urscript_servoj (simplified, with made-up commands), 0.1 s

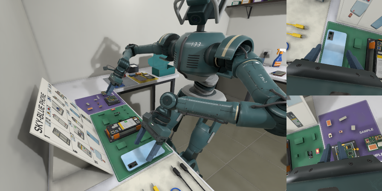R joints 75 64 -88 122 -134 69 69, 493 -263 83, 57 -3 -82, -5 -100 0, 22. L joints 64 52 -80 114 -141 71 68, 514 209 40, 57 0 -82, 0 -100 0, 81. Torso joints 352. Base. Camera 696 536 454, -45 -77 -45, -86 51 -2
right: servoj([1.3153, 1.1154, -1.5280, 2.1225, -2.3347, 1.2063, 1.2050])
right: rq_move(204)
left: servoj([1.1091, 0.9126, -1.3958, 1.9931, -2.4541, 1.2388, 1.1807])
left: rq_move(67)
set_torso([0.352])
set_base([0.000, 0.000, 0.0000])

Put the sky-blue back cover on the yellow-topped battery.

right: servoj([1.3138, 1.1128, -1.5264, 2.1227, -2.3377, 1.2131, 1.2146])
left: servoj([1.1069, 0.9068, -1.3967, 1.9935, -2.4591, 1.2426, 1.1856])
